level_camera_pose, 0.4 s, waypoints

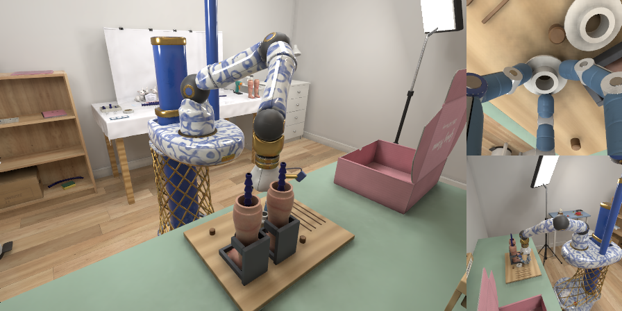R 85 421 554, 1 100 1, -51 1 -86, 32, tips 0 -22 147, 23 12 147, -20 14 147. Base. Camera 468, 0 41 91, 100 0 0
R521605389501600501449501414032t500500500i500500500m500500500 B500500500

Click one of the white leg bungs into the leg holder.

R517587387501600502449502414017t500517492i478489489m519487489
